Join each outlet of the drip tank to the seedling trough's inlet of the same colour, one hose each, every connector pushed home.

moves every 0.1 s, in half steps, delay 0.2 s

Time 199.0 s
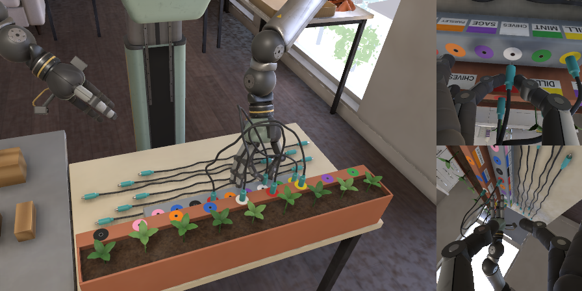C541 R443617414579559484472558577027t500477645i523601631m500521647r477602630e329558474 L539652404513586451595503532007t500514643i523422645m500489646r477421644e574549484

L504510508490500505500
L502508507492500504500
L501508504
L499508502
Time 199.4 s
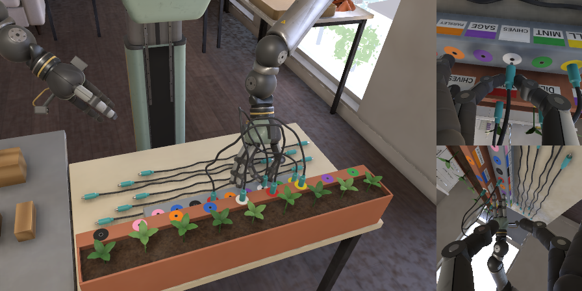C541 R444617414579559484472558577027t500477645i523601631m500521647r477602630e329558474 L539654405511583446595508532007t500514643i523422645m500489646r477421644e578552487

L499508502
L501508503
L501508503
L501510503
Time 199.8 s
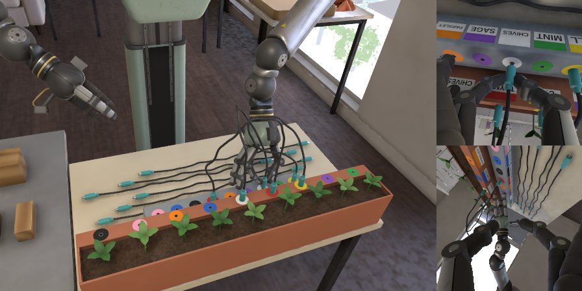C541 R443617414579559484472558577027t500477645i523601631m500521647r477602630e329558474 L539655405511583445594508532006t500513643i523422645m500489646r477421644e578553487

hold
hold
hold
R501498503 L501508503
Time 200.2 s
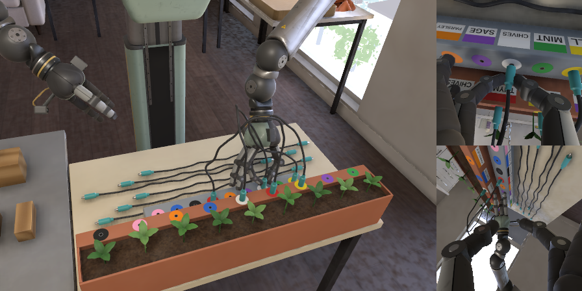C541 R443617414579559484472558577027t500477645i523601631m500521647r477602630e329558474 L539656405511583445594508532006t500513643i523422645m500489646r477421644e578553487

L501514503
L501518504
L501518504
L501520504t500475486m500541471r500501501
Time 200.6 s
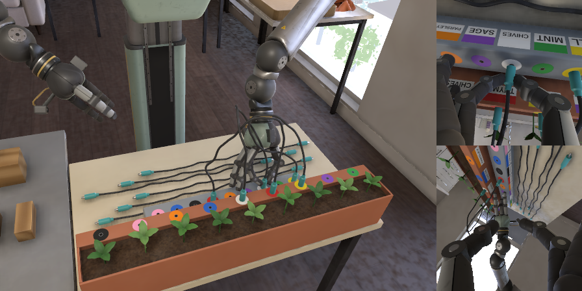C541 R443617415579559484472558577027t500477645i523601631m500521647r477602630e329558474 L539656405511583445594508532006t500513643i523422645m500489645r477421644e577554487

L501516503
L501518504
L501520504
hold
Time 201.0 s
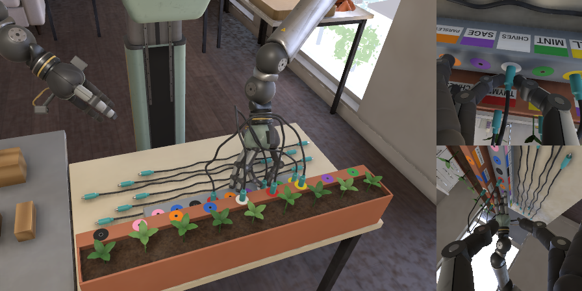C541 R443617415579559484472558577027t500477645i523601631m500521647r477602630e329558474 L539658405511582444594508532006t500513643i523422645m500489645r477422645e577555487

hold
L501506503500500500500t500486494m500523489
L501510504502500501500t500500501m500501500
L501508504t500501500m500500501
L500500506m500499500
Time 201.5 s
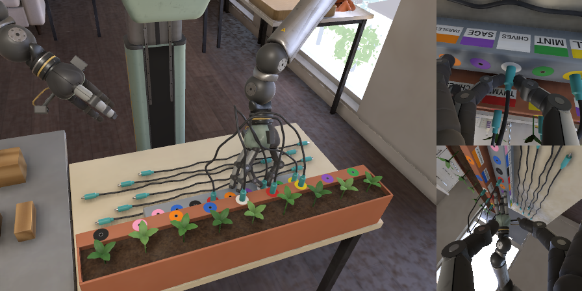C541 R443617414579559484472558577027t500477645i523601631m500521647r477602630e329558474 L539657405511582444594508532007t500513643i523422645m500489646r477422645e578555487

L501494504t500500499
L501490504t500501499m500500499
L499486508t500502499m500499499
L498482512t500503500
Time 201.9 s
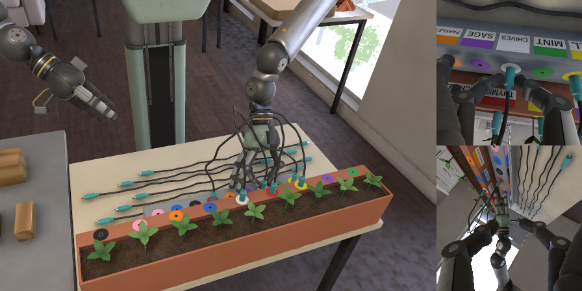C541 R443617414579559484472558577027t500477645i523601631m500521647r477602630e329558474 L539658405511583445594508532012t500516643i523422645m500486647r477422645e578555487

L498474516t500502500
L498466525t500502501i500488494m500496500r500488493
L493460538t500502502i500483491m500496501r500486492
L488460553i500482489r500486492e512470515
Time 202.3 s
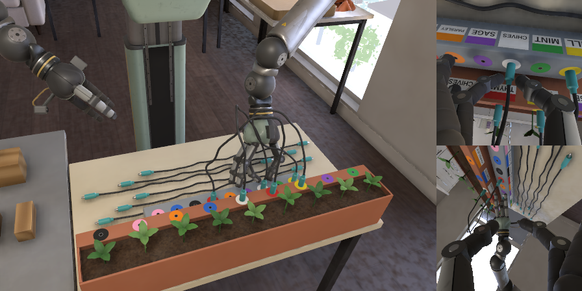C541 R443617414579559484473558577027t500477645i523601631m500521647r477602630e329558474 L538653408511583445594509532015t500518643i523422645m500485646r477422645e580552489

L483462566t500502501i500488491r500487491e510468514
L477466577i500492493r500488491e510476514
L475474582i500491493m500499500e507482511
L475480578e501482504
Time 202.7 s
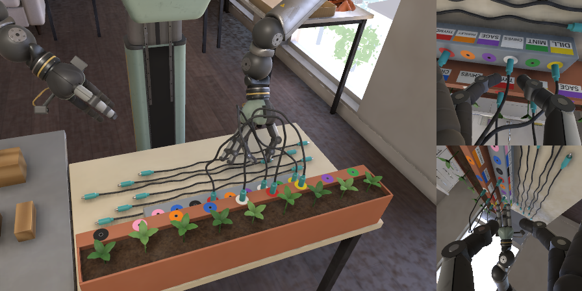C541 R443617414579559484472558577027t500477645i523601631m500521647r477602630e329558474 L535645418511583445594509532020t500520645i523405636m500482646r477407637e582546492

L479484565
L487490544i500498498r500499499
L494496523r500499499
hold
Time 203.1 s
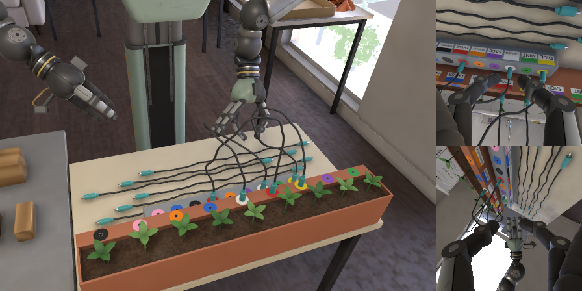C541 R443617414579559484472558577027t500477645i523601631m500521647r477602630e329558474 L530641434511583445594509532021t500520645i523398630m500481647r477398630e583543494

hold
hold
L499498502
L497494508
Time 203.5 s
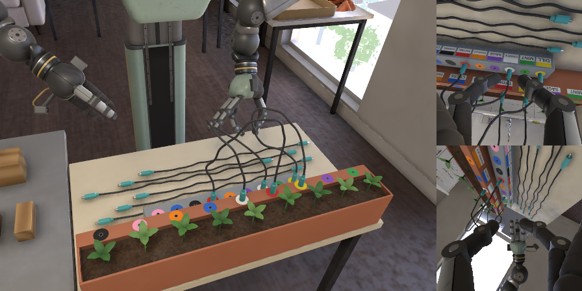C541 R443617414579559484472558577027t500477645i523601631m500521647r477602630e329558474 L529641436511583445594509532022t500520645i523397629m500481647r477398629e583542494

L495490520
L489482537
L483474549
L482474551
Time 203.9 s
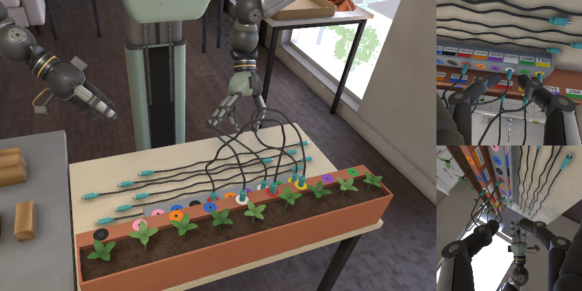C541 R443617414579559484472558577027t500477645i523601631m500521647r477602630e329558474 L527638440511583445594509532022t500520645i523397629m500481647r477398629e582541494

L487480542e481476489
L493488525
L498496512
hold
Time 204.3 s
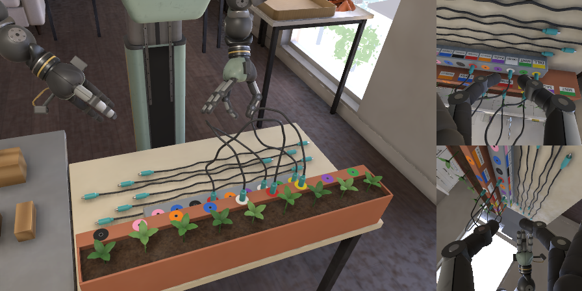C541 R443617414579559484473558577027t500477645i523601631m500521647r477602630e329558474 L524634448511583445594509532022t500520645i523397629m500481647r477397629e580537492

R501498503
hold
Lt500503501m500497501
Lt500516505m500484504
Lt500533506m500465505
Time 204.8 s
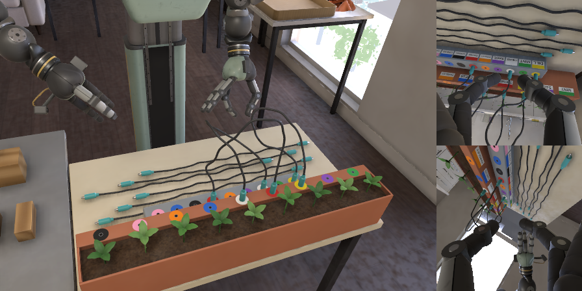C541 R443617414579559484472558577027t500477645i523601631m500521647r477602630e329558474 L524634448511583445594509532022t500520645i523397629m500481647r477397629e579536492

Lt500548501m500453500
Lt500544496m500459496
Lt500530494
Lt500516495
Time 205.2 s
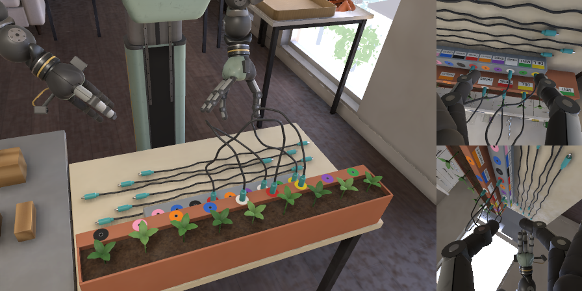C541 R443617414579559484472558577027t500477645i523601631m500521647r477602630e329558474 L524634448511583445594509532092t500554651i523397629m500443651r477397629e579536492

hold
hold
R506498506494494500500 L507498505501504498500t500498500m500503500
R511498510488486498500 L512498508501508496500t500494500m500507500
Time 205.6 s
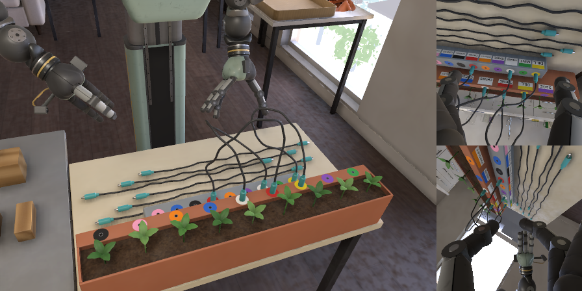C541 R443617414579559484472558577027t500477645i523601631m500521647r477602630e329558474 L524634448511583445594509532126t500575645i523397629m500426647r477397629e579536492

R517500519481476493500 L521498514503514497500t500490500m500510500
R524500523475468491500 L530498517508518496500t500489499m500510499
R529500527470462489500 L541498523510524495500t500490499m500510499
R531500528468460489500 L546498525511530493500t500492499m500510499
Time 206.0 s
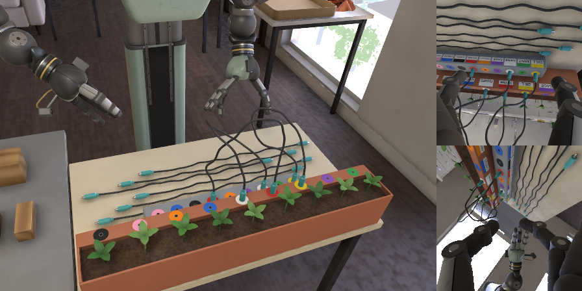C541 R446617417583555488465567566027t500477645i523601631m500521647r477602630e329558473 L527634450509584446597506525115t500568646i523397629m500435647r477397629e583536496

R527498524470462489500 L548500525511530493500t500494500m500511500
R526498524472466490500 L548498525511530493500t500494500m500511500e544510586
R519500519479474493500 L548498525512532491500t500494500m500512499e535506580
R512500513487482495500 L548498525512532491500t500492500m500512494e532508579
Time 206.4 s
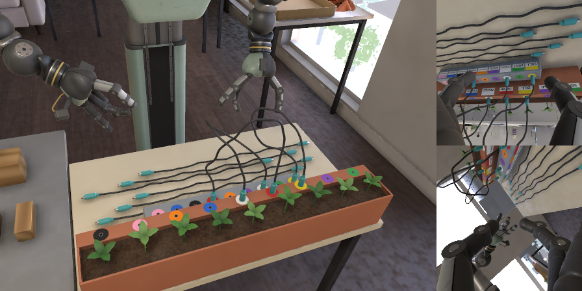C541 R452617422588547501456582537027t500477645i523601631m500521647r477602630e331559470 L537634455502588453600500504093t500559645i523397629m500447646r477397629e596539514

R506498506492490497500 L548498525511532493500t500492500m500512489e523510572
L548498525511532493500t500491500m500511486
L548498525512532491500t500491497m500510490
L548500525513532492500t500491493m500510494
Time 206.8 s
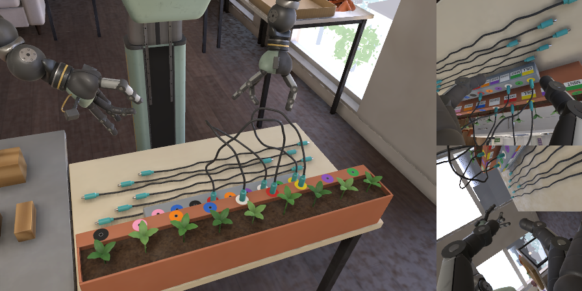C541 R454617424589544508455586523027t500477645i523601631m500521647r477602630e333560466 L548634462496592461597494476067t500550645i523397629m500465636r477397629e603542535

L545504524513530492500t500491491m500510498
L543508522512530491500t500491488m500506499
L542516519512532491500t500490489m500505500e502516511
L539524516512532491500t500490492m500504500
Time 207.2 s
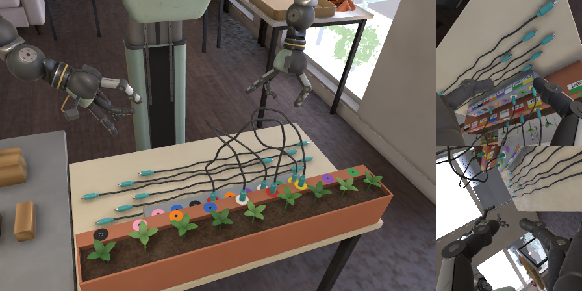C541 R454617424589544507455586524027t500477645i523601631m500521647r477602630e333560466 L557635466493595470590492456047t500540639i523397629m500475631r477397629e604543542

L535532515512530491500t500492496
L531536513512530491500t500493499
L531538513512532491500t500494501
L531538513511532493500t500498501
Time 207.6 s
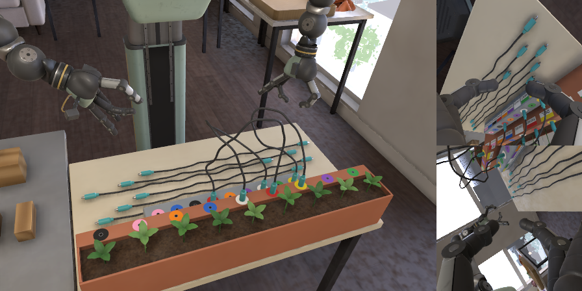C541 R454617424589544507455586524027t500477645i523601631m500521647r477602630e333560466 L565641470493598480576492435032t500529628i523397629m500479631r477397629e605546544

L531540513511530493500t500497499i500502502m500505498r500502502e498520480
L531540513512530491500t500499500i500500501m500501500r500499500e498522476
L532540511512530491500t500496500e499512474
L531538509509528493500t500496499i500501501m500504499r500501501
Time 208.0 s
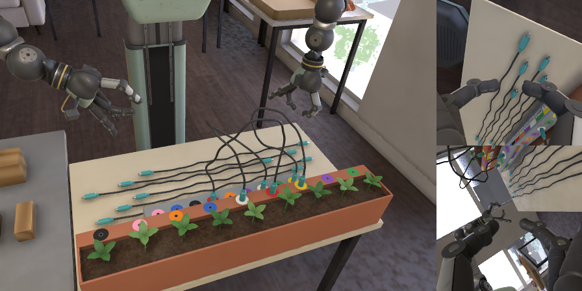C541 R454617424589544507455586524027t500477645i523601631m500521647r477602630e333560467 L573651473496600492556496417025t500525629i523398630m500482630r477398630e605550539

L526542505508524494500t500497500i500500499m500498500r500500499
L521546501506520494500t500499500i500499499m500498500r500499499
L515546493504512495500i500498498e495528471
L511546487503506499500r500497497e495532473
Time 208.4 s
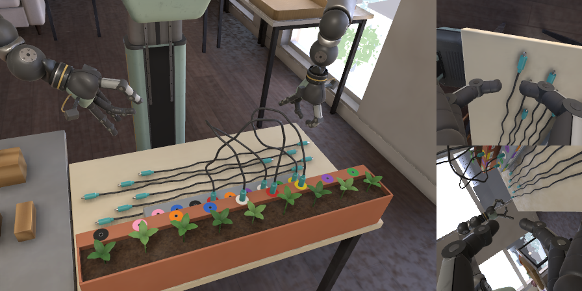C541 R454617424589544507455586524027t500477645i523601631m500521647r477602630e333560466 L579659474499600499540500408021t500522629i523399631m500482630r477399631e604551535

L508542488
L507534487i500497497r500498498
L503522491r500497497
L501516496r500497497
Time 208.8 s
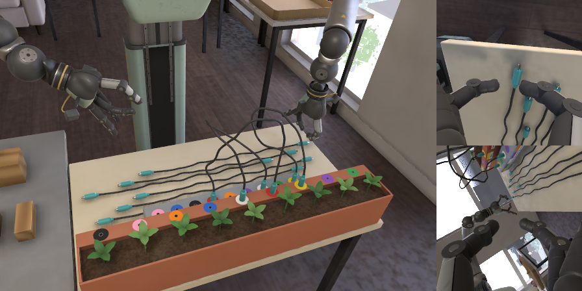C541 R454617424589544507455586524027t500477645i523601631m500521647r477602630e333560466 L581669471500600501536501407024t500522629i523400631m500480630r477399631e603557529

L501506498
hold
hold
hold
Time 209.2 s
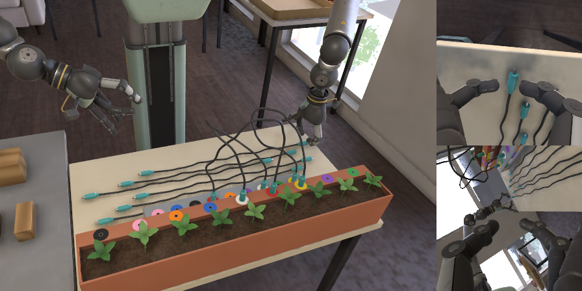C541 R454617424589544507455586524027t500477645i523601631m500521647r477602630e333560467 L582672470500600501536501407024t500522629i523400631m500480630r477399631e602558527

L500500500500504500500
L501504498500510500500
L501508498500512500500
L501510498498510499500
L498510499498506499500
L498510499
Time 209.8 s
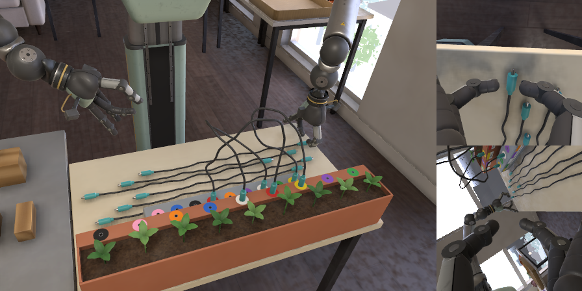C541 R454617424589544507455586524027t500477645i523601631m500521647r477602630e333560467 L582673469500600501531501405024t500522629i523400631m500480630r477399631e602559526

L500510500
L499510502
L499510502
L499510502
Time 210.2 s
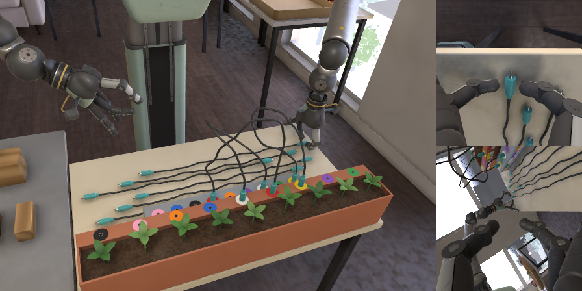C541 R454617424589544507455586524027t500477645i523601631m500521647r477602630e333560467 L582676469501600500528500404024t500522629i523400631m500480630r477399631e602560525

L499510502
L499498502i500498498r500498498
hold
Li500496497r500497497
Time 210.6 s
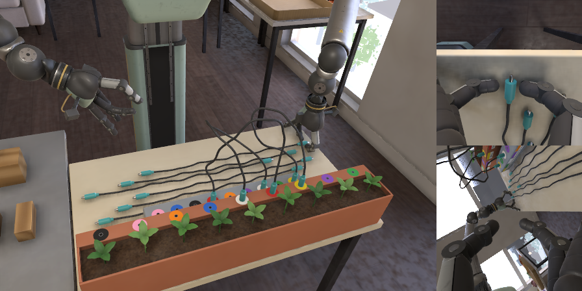C541 R454617424589544507456586524027t500477645i523601631m500521647r477602630e333560467 L582678469501600500528500404024t500522628i523399631m500480630r477399631e602561524

hold
Li500497497r500498498
Li500499499
hold
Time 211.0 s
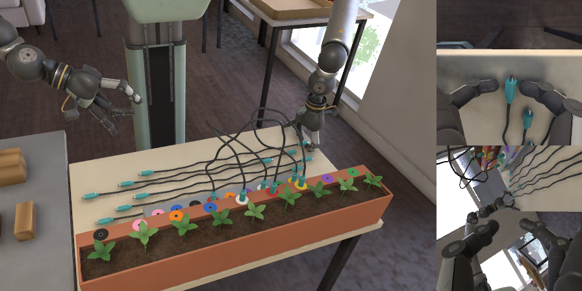C541 R454617424589544507455586524027t500477645i523601631m500521647r477602630e333560466 L582678469501600500528500404024t500522629i523397629m500480630r477400631e602561524

L501500503t500496500m500503500
Lt500495500i500501501m500505500
hold
Lt500496500m500505500
Lm500505500
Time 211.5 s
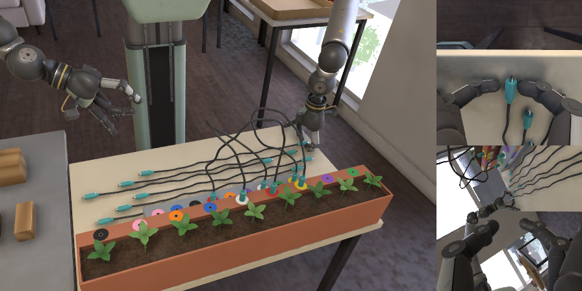C541 R454617424589544507455586524027t500477645i523601631m500521647r477602630e333560467 L582678469500600500528500404018t500519629i523397629m500483630r477400631e602561524

Lt500497500m500505500
Lt500497500m500505500
Lt500500499m500502499
Lt500498498i500504503m500506497r500500499
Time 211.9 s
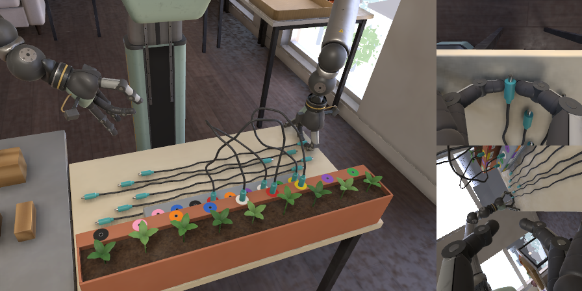C541 R454617424589544507455586524027t500477645i523601631m500521647r477602630e333560467 L582678469500600500528500404011t500516629i523398629m500487631r477400631e602561524

L499502502t500495496i500506505m500510493r500503502
Lt500494496i500506505m500511493r500506505
Lt500492496i500506505m500511494r500507506
Lt500493497i500506505m500510495r500508506
Li500506505
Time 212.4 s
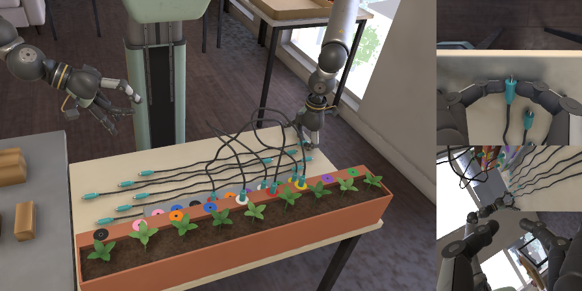C541 R454617424589544507455586524027t500477645i523601631m500521647r477602630e333560466 L582678469500600501528501404008t500516628i523401632m500489629r477402633e602561524

Li500506505r500508506
Lm500511495r500507505
Li500508506
Lr500508506
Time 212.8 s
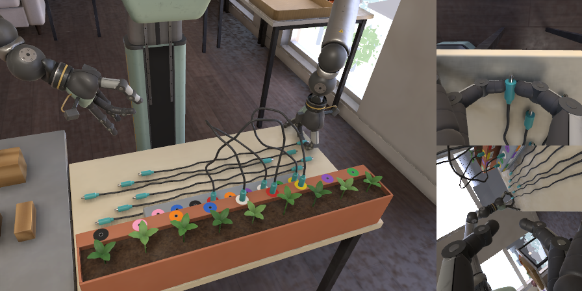C541 R454617424589544507455586524027t500477645i523601631m500521647r477602630e333560466 L582678469500600502528502404008t500515628i523403634m500489629r477403634e601561524

Lm500511494r500506505
R508498507 L501500498496500499500t500488493i500506504m500518488
R518498515 L501498498t500484489m500525481
R535498527 L497488497496502501500t500483489r500505504
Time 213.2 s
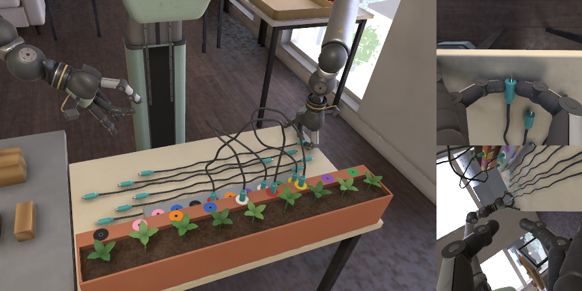C541 R454617424589544507456586524027t500477645i523601631m500521647r477602630e333560466 L582677470500600502528502404008t500515628i523405635m500489630r477404635e601561524

R554498540 L490474499497506503500t500483489m500526481
R569500550 L477458498498510506500i500501501
R576500556 L465444498499516510500
R577498559 L454438499499520515500r500501500
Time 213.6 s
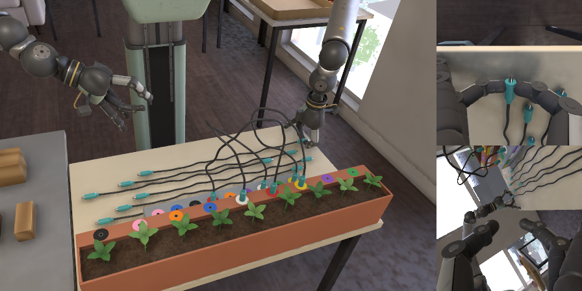C541 R462617430589544508455586524027t500477645i523601631m500521647r477602630e335561463 L581675469499600502526502404006t500514628i523413641m500490630r477410640e602560524

R579498560 L446442496500524517500
R577498557e555520439 L442450496504526518500r500502501
R579500558e563520435 L439454493503528520500r500505503
R579500558e569522435 L437456493503528520500
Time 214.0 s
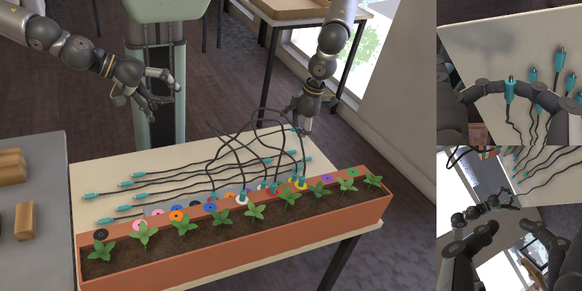C541 R478617442589544508455586524027t500477645i523601631m500521647r477602630e342565453 L571663468490599502512503401006t500514628i523412641m500490630r477412640e602555526

R579500558e580526437 L436456494503530520500
R574502554e581530444 L437456497503530520500
R573506551e586534450 L436456496501528522500
R566516536498500499500e582534461 L436458494502528520500
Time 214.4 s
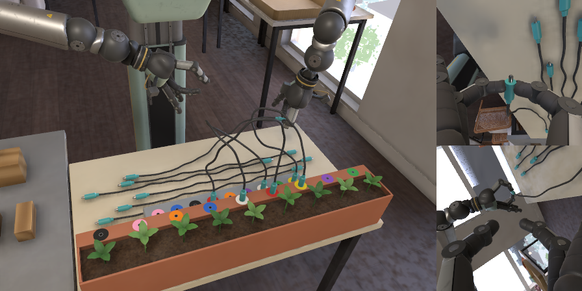C541 R496618454589544508455586524027t500477645i523601631m500521647r477602630e357569440 L558653466476597508490506401006t500514628i523411640m500490630r477416643e601552522

R562528524e576538472 L434456494503528520500
R552536514e562538481 L439458493503526520500
R545536510e555532488 L443460495502526520500
R534530506 L454470499501520515500
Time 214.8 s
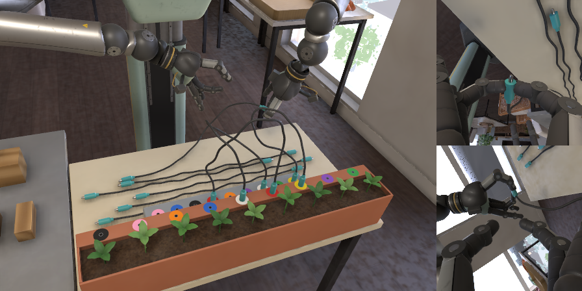C541 R513623462589544508455586523027t500477645i523601631m500521647r477602630e379579430 L542642464463591517465503406006t500514628i523411640m500490630r477417643e597548514

R524520504 L466478499500514511500
R514510503 L481488500502508507500
hold
hold
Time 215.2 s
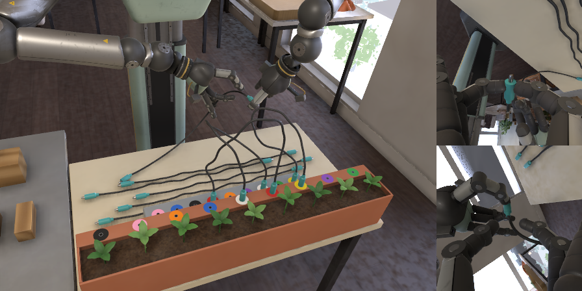C541 R520629463589544508455586523027t500477645i523601631m500521647r477602630e386584429 L533637463457587523453500412006t500514628i523411640m500490630r477417643e595547510

L499498502
hold
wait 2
R496500501
hold
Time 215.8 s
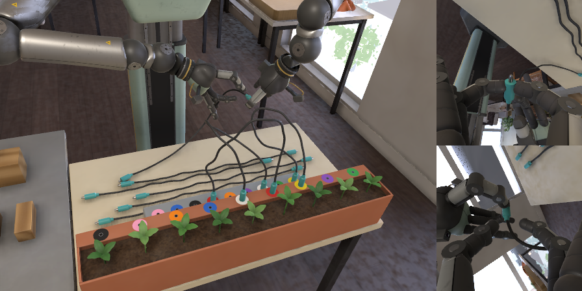C541 R520629463589544507455586523027t500477645i523601631m500521647r477602630e386584429 L532636463456587524452500412006t500514628i523411640m500490630r477417643e595547510

R497498501
hold
hold
hold
R512504502
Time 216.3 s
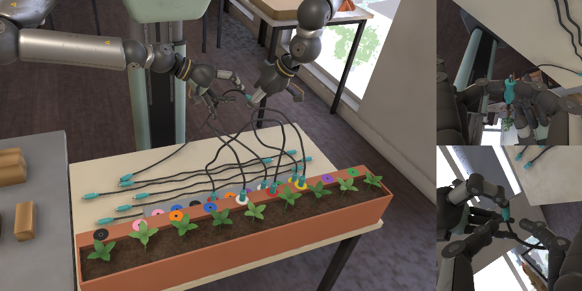C541 R520629463589544507455586523027t500477645i523601631m500521647r477602630e385584429 L533636463456587524452500412006t500514628i523411640m500490630r477417643e595547510

R525508502501500498500
R531512502
R530512504
R525508502
